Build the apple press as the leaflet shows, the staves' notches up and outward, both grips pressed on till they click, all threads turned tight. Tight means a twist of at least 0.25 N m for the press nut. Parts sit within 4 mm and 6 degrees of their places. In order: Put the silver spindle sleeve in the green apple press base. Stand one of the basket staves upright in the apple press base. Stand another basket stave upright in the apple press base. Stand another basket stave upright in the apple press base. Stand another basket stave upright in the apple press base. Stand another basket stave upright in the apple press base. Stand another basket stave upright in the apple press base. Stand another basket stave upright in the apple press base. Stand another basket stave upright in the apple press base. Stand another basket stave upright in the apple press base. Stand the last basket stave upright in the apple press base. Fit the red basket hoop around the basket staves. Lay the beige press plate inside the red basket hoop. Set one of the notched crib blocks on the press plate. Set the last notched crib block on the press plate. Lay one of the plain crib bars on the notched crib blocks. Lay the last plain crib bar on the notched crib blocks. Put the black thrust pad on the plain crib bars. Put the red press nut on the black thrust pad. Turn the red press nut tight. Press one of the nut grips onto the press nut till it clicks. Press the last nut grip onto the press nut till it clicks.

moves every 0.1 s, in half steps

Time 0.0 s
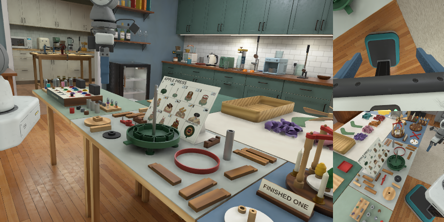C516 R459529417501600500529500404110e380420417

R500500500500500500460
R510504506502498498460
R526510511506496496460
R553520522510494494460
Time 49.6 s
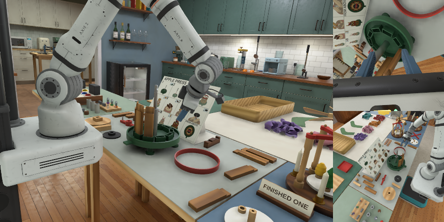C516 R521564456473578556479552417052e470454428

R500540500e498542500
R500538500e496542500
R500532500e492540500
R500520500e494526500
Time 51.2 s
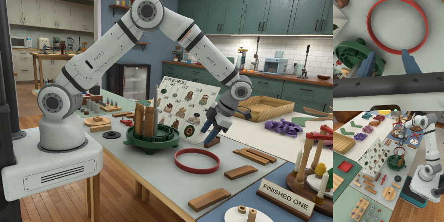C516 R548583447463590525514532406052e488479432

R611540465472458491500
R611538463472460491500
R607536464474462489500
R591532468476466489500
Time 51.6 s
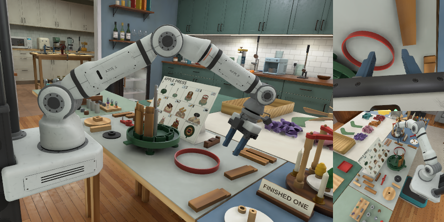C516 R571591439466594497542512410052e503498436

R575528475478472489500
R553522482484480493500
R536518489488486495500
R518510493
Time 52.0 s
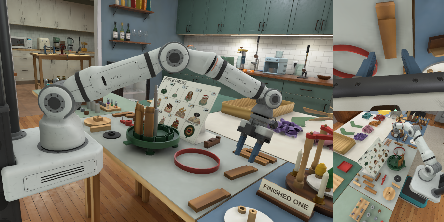C516 R581595436472594482554500416052e509510439

R504504498
hold
hold
R498516500
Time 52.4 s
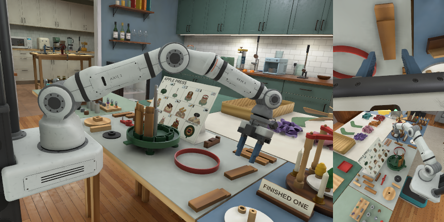C516 R581596436472594481554499416052e509510440

R496532498
R494544496
R494548496
R494544496
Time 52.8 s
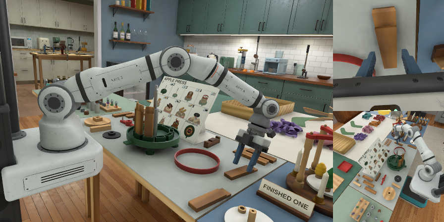C516 R580605435472594481554500416052e510513439

R496534496500500498473
R496518498
hold
hold
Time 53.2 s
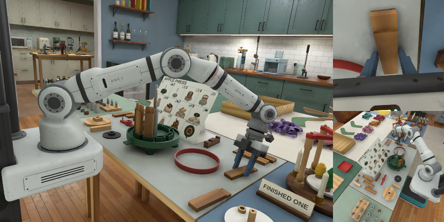C516 R579609435473594481554499416037e511514439

hold
hold
R500496500
R500480500
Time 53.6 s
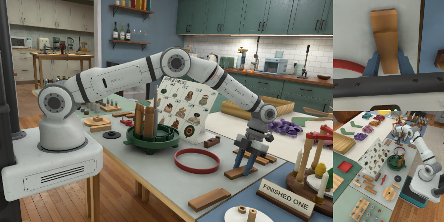C516 R579608435473594481554499416035e511514439

R496462502502498502500
R481452513514488509500
R461454526529476517500
R442458540545464522500
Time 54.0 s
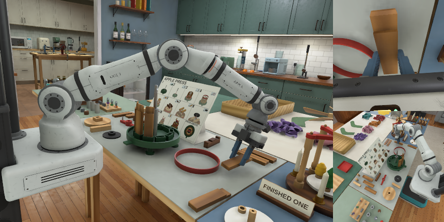C516 R574599439467594491564515425035e508508439

R426460553559456526500
R420460557565452525500
R420458557569450521500
R418458555571450515500
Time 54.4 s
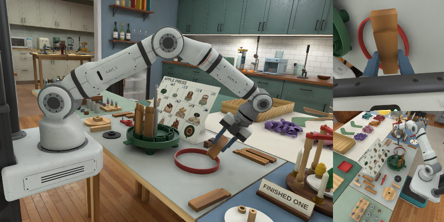C516 R559591449452586516578550462035e504499436

R416456554571452513500
R416456552570452509500
R416456552570452507500
R414456552572452503500
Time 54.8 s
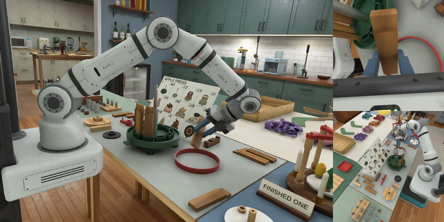C516 R539581462435566538576559528035e499493436

R414458552572454499500
R416458552574458497500
R418460549574460495500
R426466545570466491500
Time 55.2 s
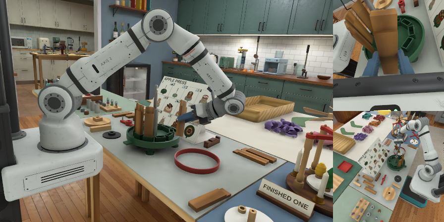C516 R521573473424546546561528574035e495487439

R434472539562472491500
R449486528546480494500
R467504519532486495500
R484522511516494497500
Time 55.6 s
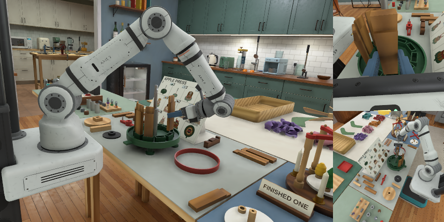C516 R512571478419535548551500586035e493485442

R494530502506498500500
R500522500
hold
hold
hold
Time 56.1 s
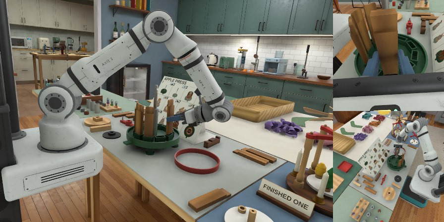C516 R512575478419535548551499586035e495488442

hold
R500500500
R500504500498500502500
R500508502
R500510502
R500510500
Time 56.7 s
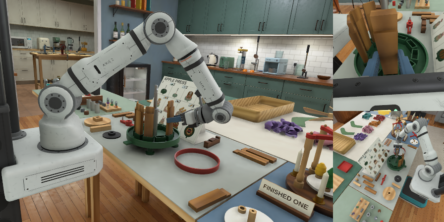C516 R512576479419534548551500586035e496489443

R500510498
R500510498
R500510500
R500510500
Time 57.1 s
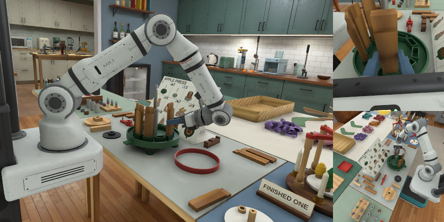C516 R512579479419534548551500586035e497490443

R500510500
R500510500
R500510500
R500510500
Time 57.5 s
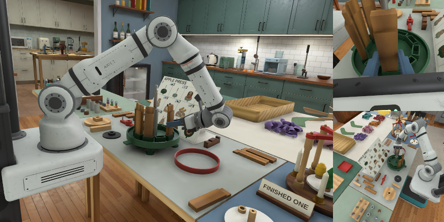C516 R512581479419534548551500586035e498491443

R498508500
hold
hold
R500500500500500500510
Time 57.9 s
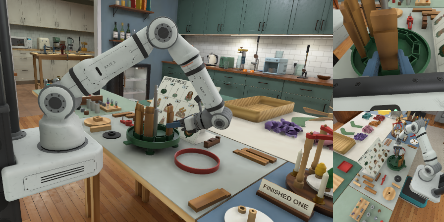C516 R512582479419534548551500586035e498492443

R500500500500500500506
hold
hold
R502498498
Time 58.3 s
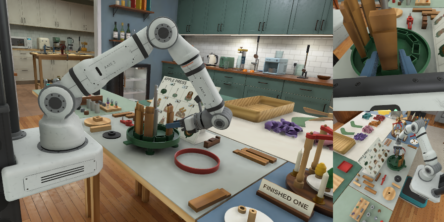C516 R512582479419534548551500586041e498492443

R516494489
R533488481498500498500
R555488474492500492500
R573492473481500485500
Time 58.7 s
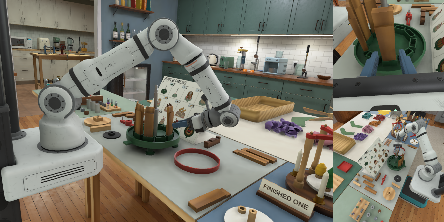C516 R521580474420539546551502586041e499493441

R591508480461500470500
R604522490442502454500
R612528497436504445500
R616528499437508439500
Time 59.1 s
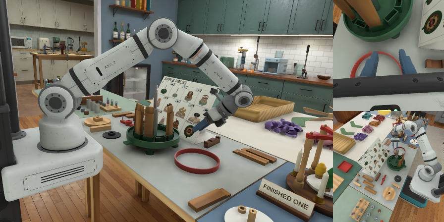C516 R543584472441577523556518580041e498492444

R618526499439508434500
R618524501441508432500
R622522499445506432500
R622520495449504432500
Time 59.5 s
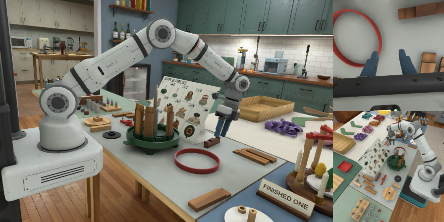C516 R569589472485598488570519568041e496492454

R622516495453502432500
R618512497459498434500
R606512502468496441500
R586512504476494453500
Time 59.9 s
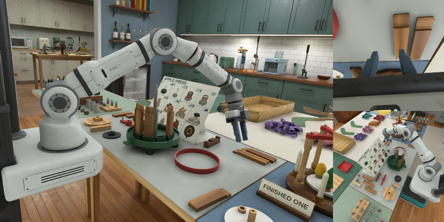C516 R592592471527589462576505565041e498498462

R560514505485494467500
R536516502491496480500
R518512499496498490500
hold
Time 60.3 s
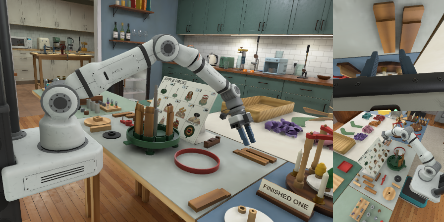C516 R599594471539582458575499567041e500503465

hold
hold
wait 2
R500510498
R502520496
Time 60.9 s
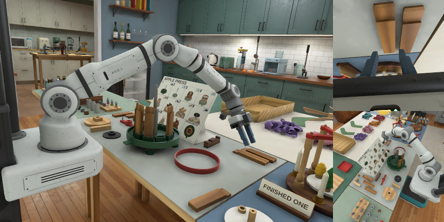C516 R599595471539582458574499567041e500503465

R504526496
R506526496
R504524494
R504526494
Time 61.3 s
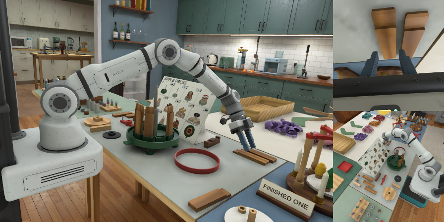C516 R600601470539582458574499567041e502507465

R504524494
R506524494
R506524494
R504522496500498500484
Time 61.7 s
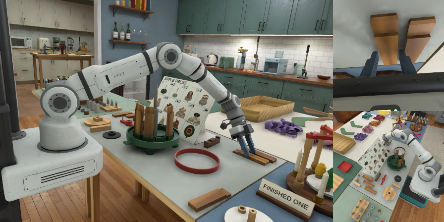C516 R601606469539582458574499567041e503511465

R502512498
R500502498500500500500
hold
R500496500
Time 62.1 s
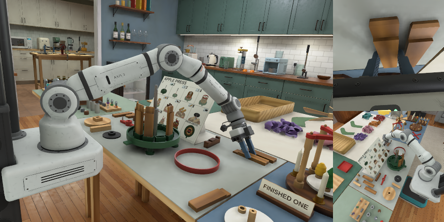C516 R602608469539582458574499567035e504512465

R500482500
R498466500500500502500
R480458503498498510500
R458456508499496522500
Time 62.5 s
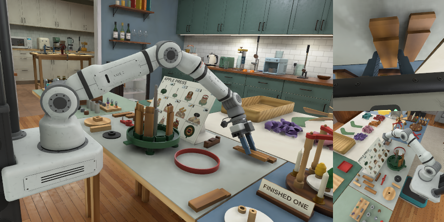C516 R600602469537583458574502568035e502508465

R428464513500494540500
R403472518502490556500
R389474525509484564500
R385472527517482565500
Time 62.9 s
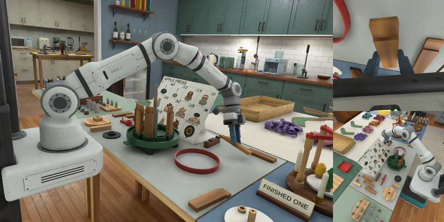C516 R581596473508592462563525574035e499501464

R387466525523480567500
R391460525529478567500
R391452527533478565500
R391448529535476561500
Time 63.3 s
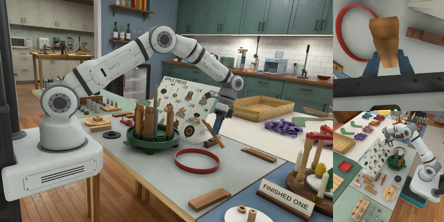C516 R558587478469592478535533588035e496495462

R389448533534476557500
R389448535534476555500
R389448533532476553500
R393452532530476549500
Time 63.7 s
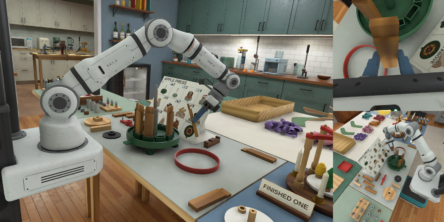C516 R535577485438578490508518598035e493490461

R403458528526480543500
R419466521522484537500
R441484514515488527500
R460504510509492518500
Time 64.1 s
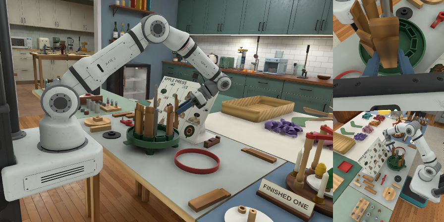C516 R517570490421560492492502600035e490488463

R480522505504496508500
R494528500
R500518500
R500506500
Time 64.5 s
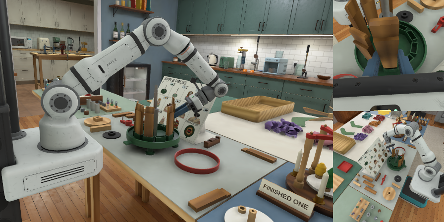C516 R515575491419558492490500600035e491490464

hold
hold
hold
R500500500500500502500
R500502500
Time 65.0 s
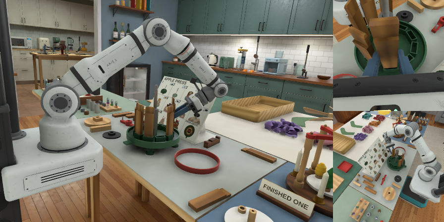C516 R515575491418557492490500600035e491490464

R500506500
R500510500
R500510500
R500510500
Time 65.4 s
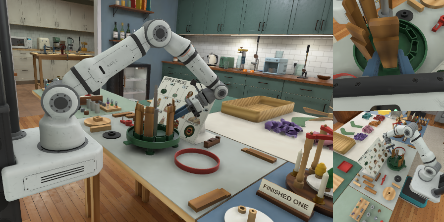C516 R515577491418557492490500600035e492491465

R500510500
R500510500
R500510500
R500510500
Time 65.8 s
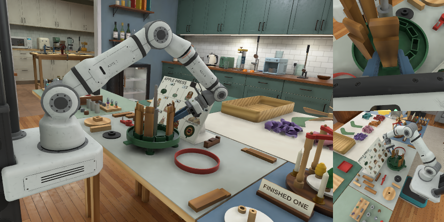C516 R515579491418557492490500600035e493492465

R500510500
R500510500
R498510500
R498510500
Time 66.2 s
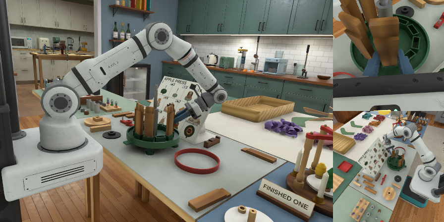C516 R515582491418557492490500600035e493494465

R500506500
hold
hold
R500500500
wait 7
R500500500500500500510
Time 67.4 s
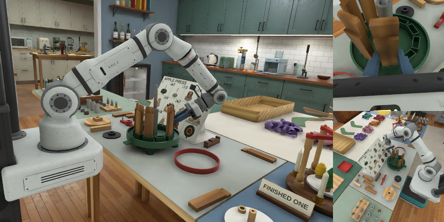C516 R515582491418557492490500600035e493494465

R500500500500500500508
hold
hold
R502496500
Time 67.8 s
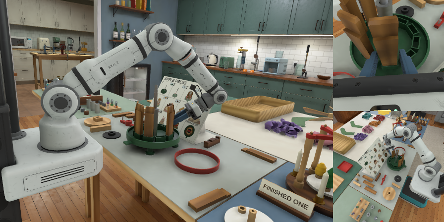C516 R515582491418557492490500600043e494494465

R516488501
R532478503502502498500
R542464510502504496500
R539450520502506490500
